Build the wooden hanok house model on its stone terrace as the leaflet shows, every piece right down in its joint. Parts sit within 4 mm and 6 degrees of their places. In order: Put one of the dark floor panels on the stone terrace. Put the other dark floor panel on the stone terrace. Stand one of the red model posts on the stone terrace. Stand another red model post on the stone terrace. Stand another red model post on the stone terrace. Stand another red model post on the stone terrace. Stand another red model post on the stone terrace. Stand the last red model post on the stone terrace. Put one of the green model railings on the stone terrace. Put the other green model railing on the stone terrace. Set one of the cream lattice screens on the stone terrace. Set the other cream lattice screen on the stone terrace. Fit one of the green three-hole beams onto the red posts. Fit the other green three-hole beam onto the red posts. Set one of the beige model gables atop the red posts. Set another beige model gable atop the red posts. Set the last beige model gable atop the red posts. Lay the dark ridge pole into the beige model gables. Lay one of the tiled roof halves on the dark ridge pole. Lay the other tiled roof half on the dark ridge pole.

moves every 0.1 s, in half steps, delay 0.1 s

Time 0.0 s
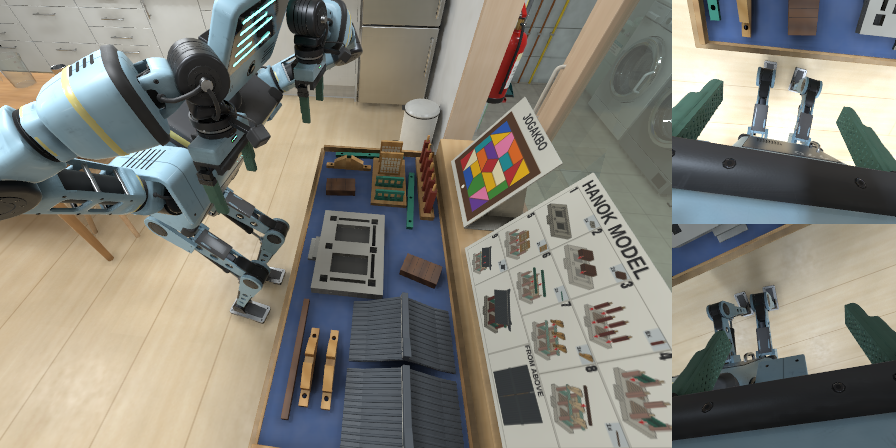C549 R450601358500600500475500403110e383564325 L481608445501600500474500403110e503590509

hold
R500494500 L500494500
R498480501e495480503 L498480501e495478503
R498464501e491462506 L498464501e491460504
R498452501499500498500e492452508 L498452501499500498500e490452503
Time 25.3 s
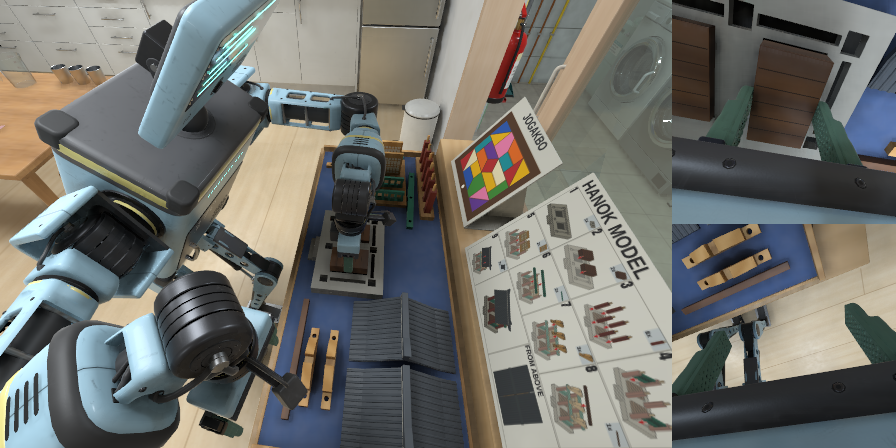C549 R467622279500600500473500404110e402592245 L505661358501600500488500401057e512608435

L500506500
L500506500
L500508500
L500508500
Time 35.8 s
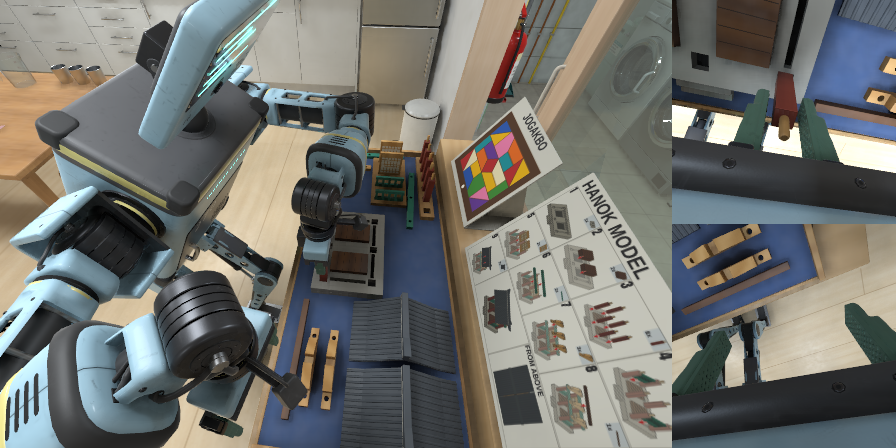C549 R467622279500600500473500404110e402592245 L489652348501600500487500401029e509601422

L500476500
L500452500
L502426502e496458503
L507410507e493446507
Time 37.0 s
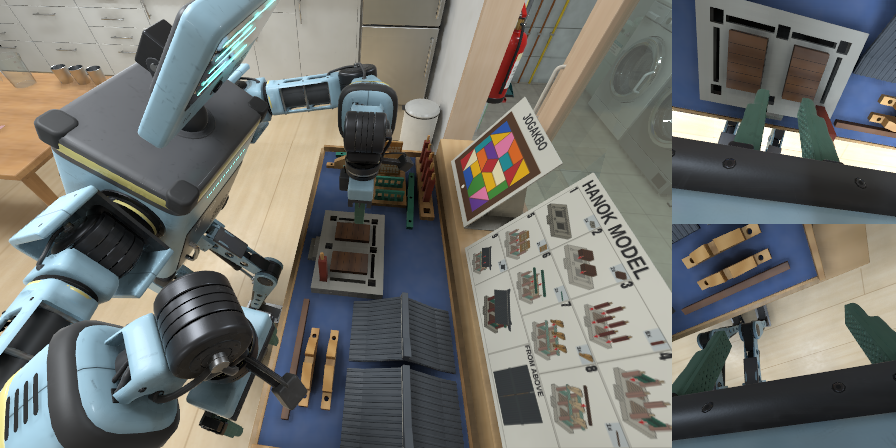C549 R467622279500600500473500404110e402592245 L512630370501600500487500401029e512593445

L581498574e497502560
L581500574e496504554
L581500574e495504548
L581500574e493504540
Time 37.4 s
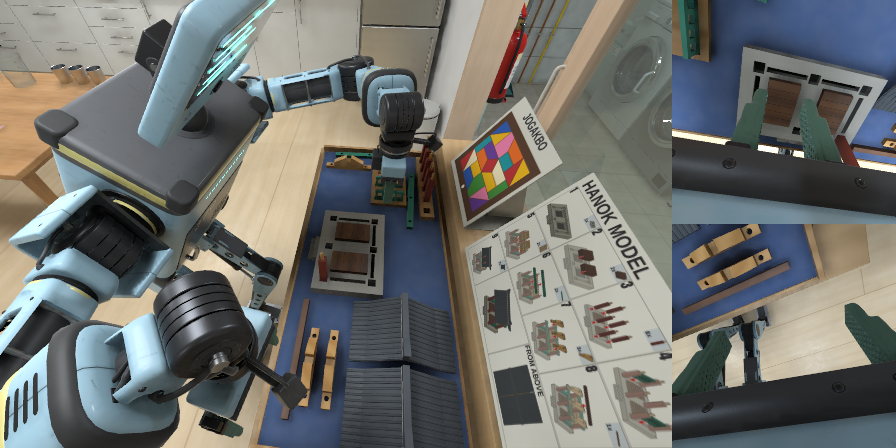C549 R467622279500600500473500404110e402592245 L530630386501600499487499401032e511593459

L581498574502502500500e494502534
L581498574e495502527
L581500574500500500500e496500521
L579502572
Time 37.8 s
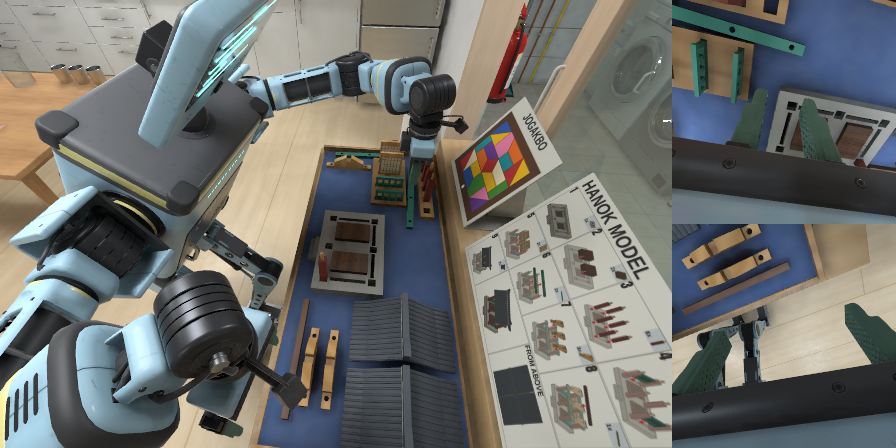C549 R467622279500600500473500404110e402592245 L548629402500600500486500401032e510594466

L574512567
L564524557
L539534533
L515536513
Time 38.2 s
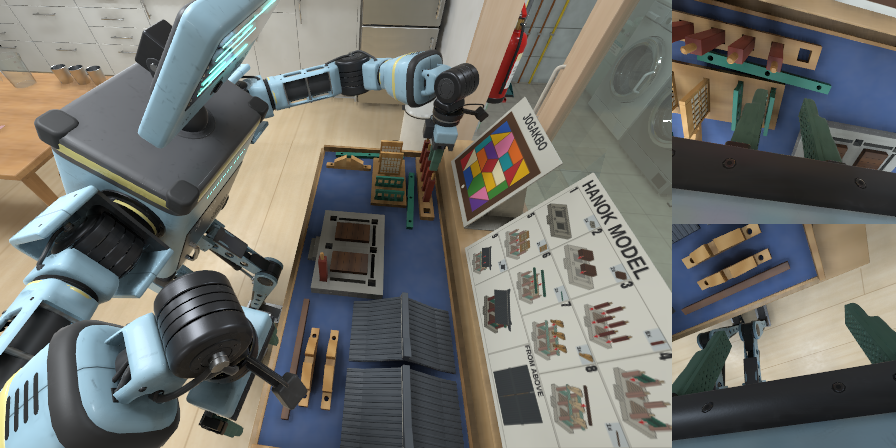C549 R467622279500600500473500404110e402592245 L564632416500600499486499401032e510596468

L504524501
L500508500
hold
hold
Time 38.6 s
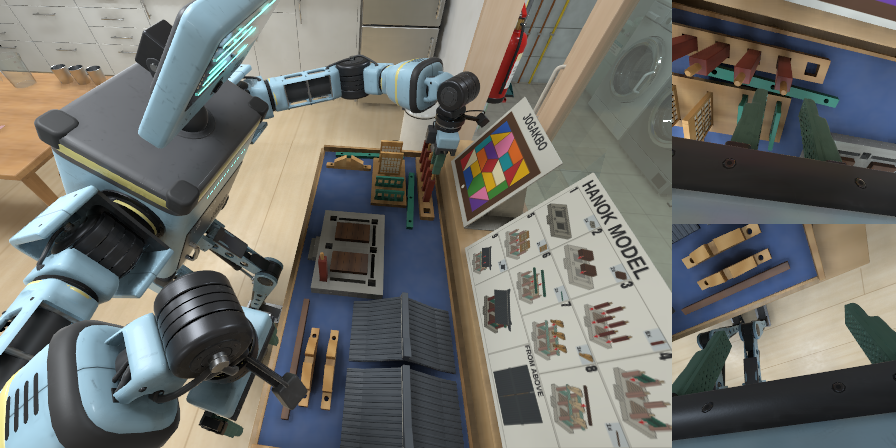C549 R467622279500600500473500404110e402592245 L566637418500600499486500401032e510598469

L502514500500498500500
L502528502
L502540502500498500500
L500544502
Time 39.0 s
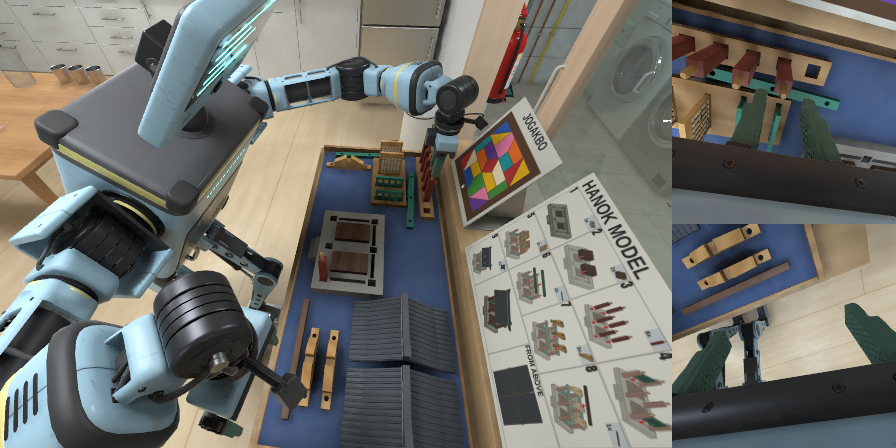C549 R467622279500600500473500404110e402592245 L566640418500600500487500401032e510600469

L500548500e501516504
L500544498
L500538498
L498532500
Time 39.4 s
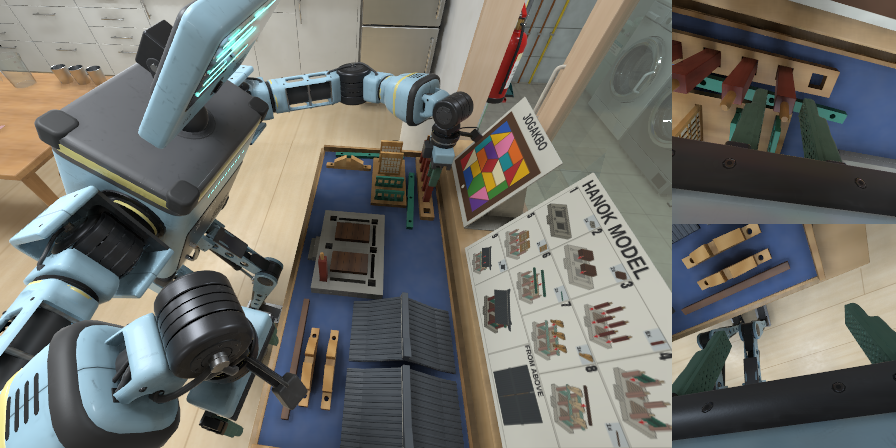C549 R467622279500600500473500404110e402592245 L566650418500600500488500401032e510603470

L500518500
hold
L500500500
L500500500500500500468
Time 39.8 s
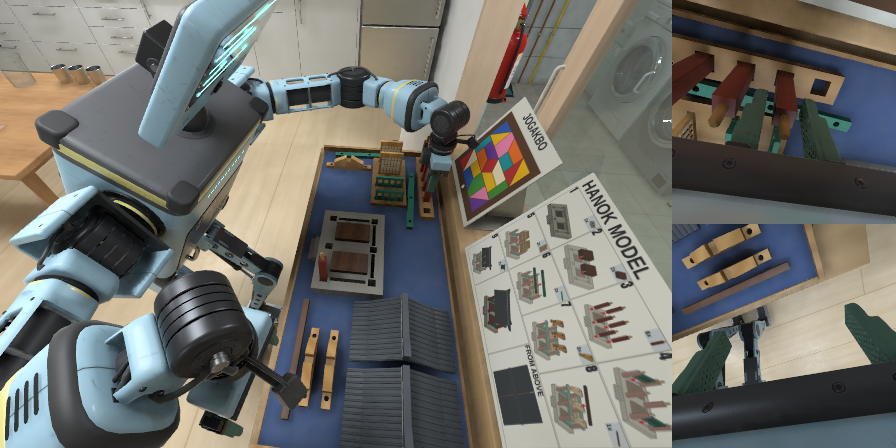C549 R467622279500600500473500404110e402592245 L566654418500600500488500401032e510606471

hold
hold
hold
L500498500
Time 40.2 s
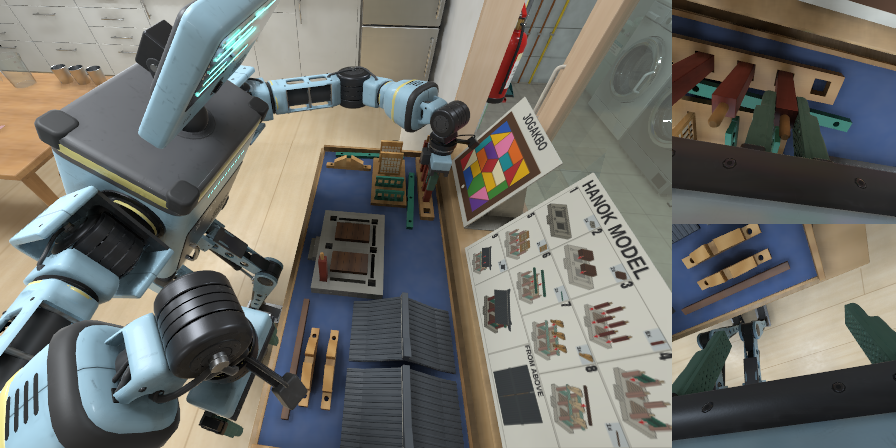C549 R467622279500600500473500404110e402592245 L566654418500600499488500401017e510606471

L500486500
L500472500
L500462500
L497458496
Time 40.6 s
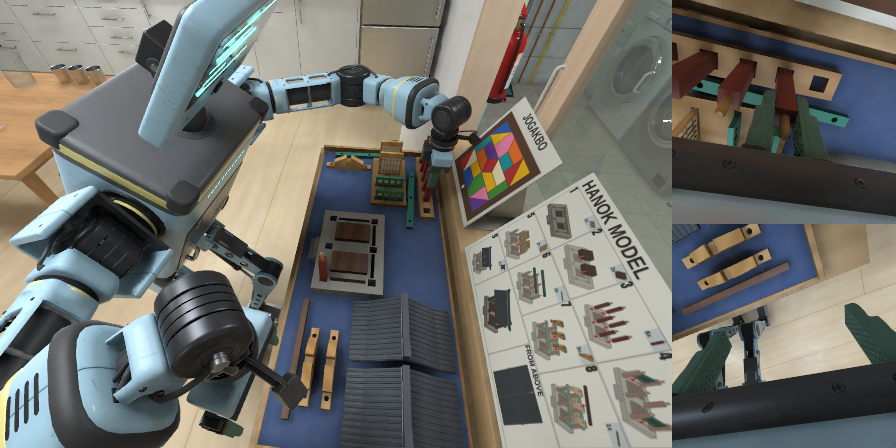C549 R467622279500600500473500404110e402592245 L566650418500600500488500401017e510605471

L485454476
L468458451
L453472428e505482473
L444486413e507486464
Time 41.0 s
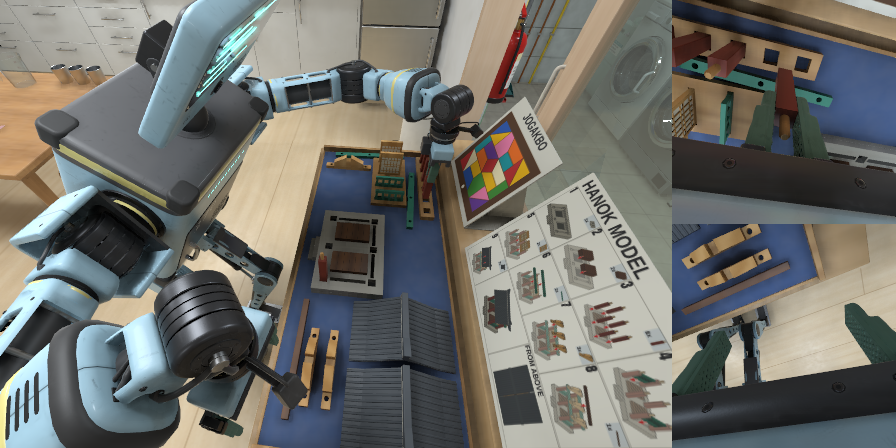C549 R467622279500600500473500404110e402592245 L561641411501600499488500401017e510601468

L441494407e507492460
L439498408
L441492405
L441496407
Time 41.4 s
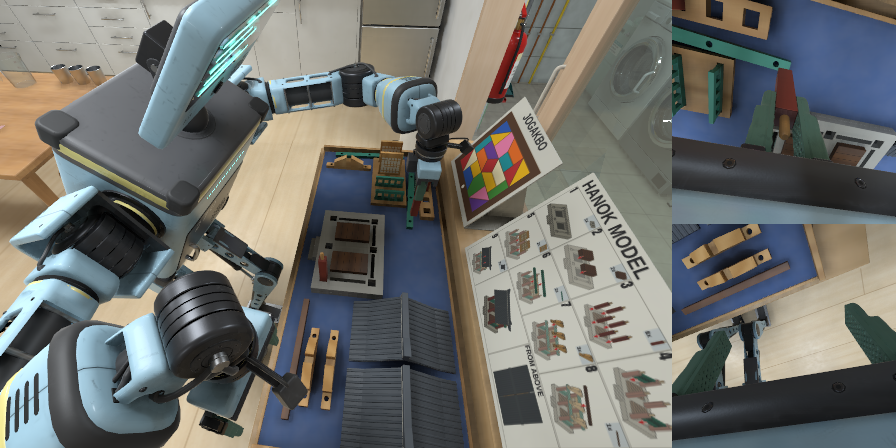C549 R467622279500600500473500404110e402592245 L549640391501600500488500401017e512599459

L442496409
L440496410e500488435
L439496408
L441494407
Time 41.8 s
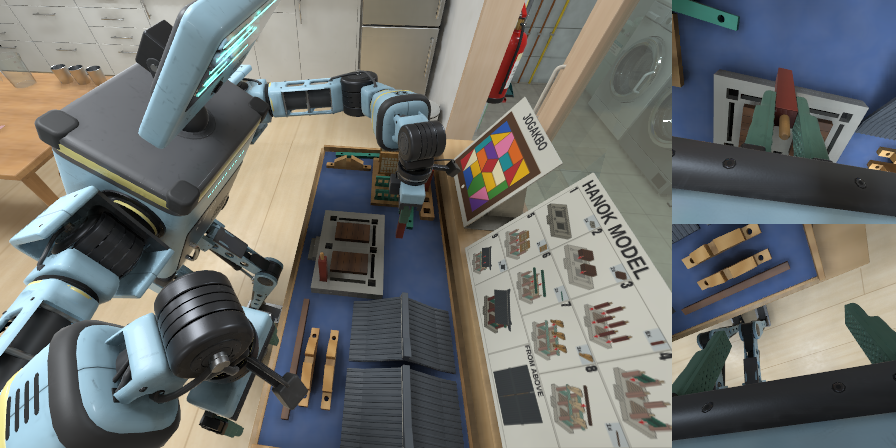C549 R467622279500600500473500404110e402592245 L536639372501600500488500401017e513598446

L441496407
L442498409
L447510416
L456522431e483502442
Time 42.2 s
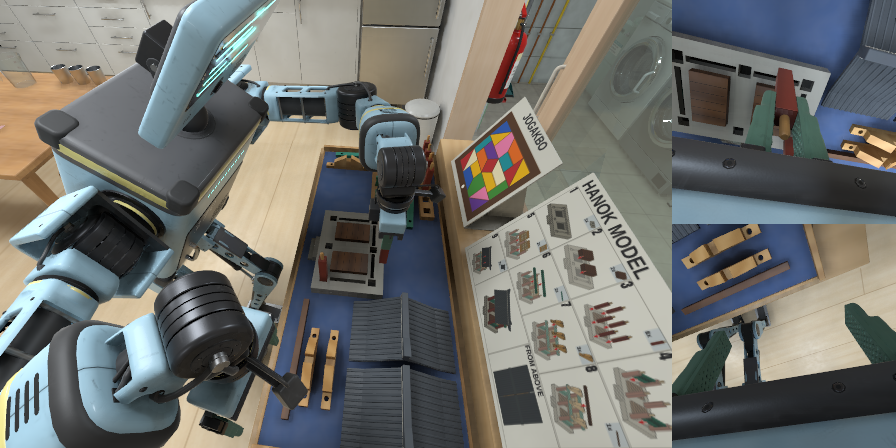C549 R467622279500600500473500404110e402592245 L523638352500600500488500401017e510597429

L471534457
L489534484
L500524498
hold
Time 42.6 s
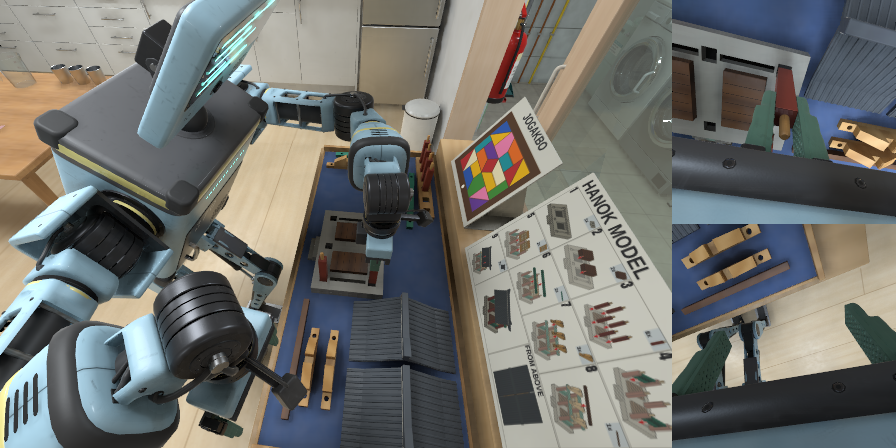C549 R467622279500600500473500404110e402592245 L518645344500600500488500401017e508599420

L500500500
hold
hold
L498504500
L498510500
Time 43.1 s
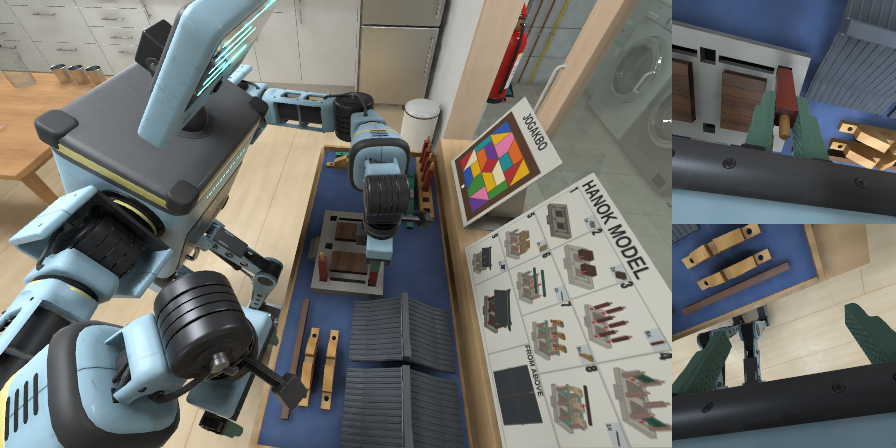C549 R467622279500600500473500404110e402592245 L518645344500600500488500401017e508600420

L498510500
L500508500
L500506500
L500508500
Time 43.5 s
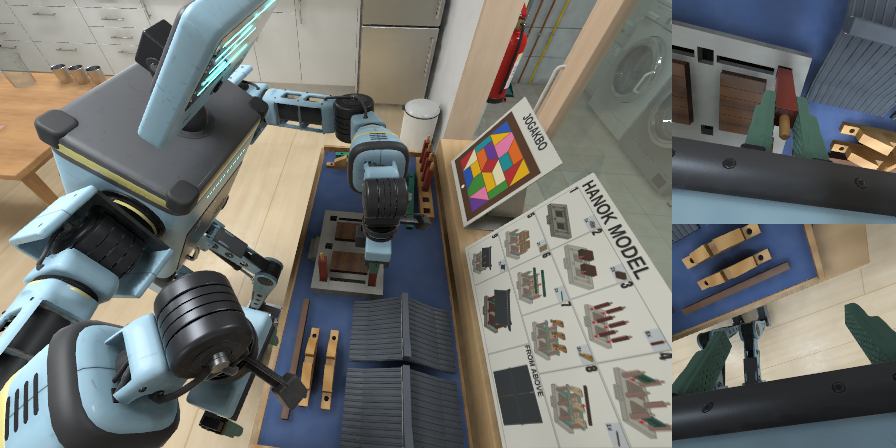C549 R467622279500600500473500404110e402592245 L518647344500600500488500401017e508601420

L500508500
L500508500
L500508500
L500510500
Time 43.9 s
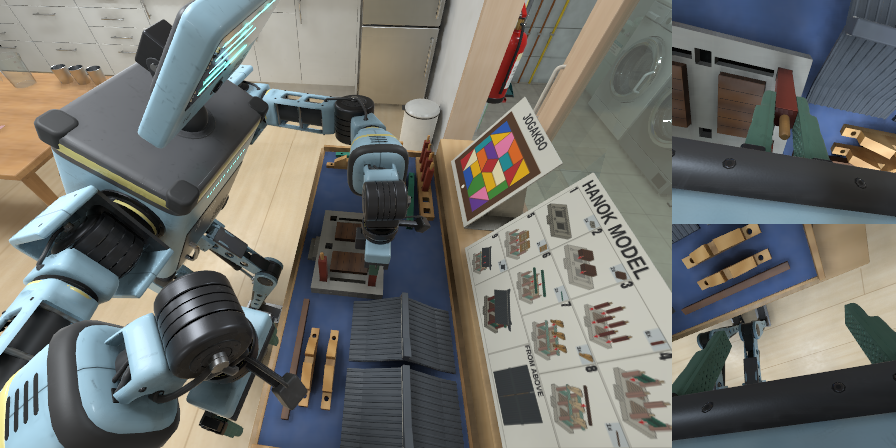C549 R467622279500600500473500404110e402592245 L518649344500600500488500401017e508602420

L500512502
L500512502
hold
hold
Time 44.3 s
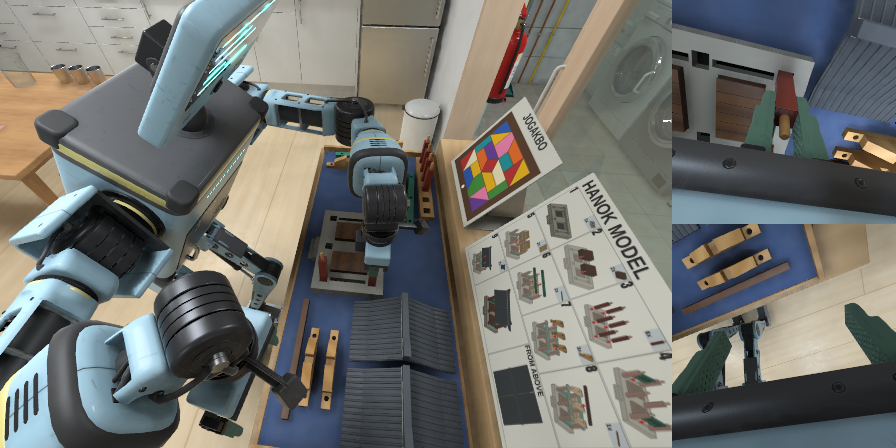C549 R467622279500600500473500404110e402592245 L518651344500600500488500401017e508603421

L500502500500500500512
hold
hold
hold
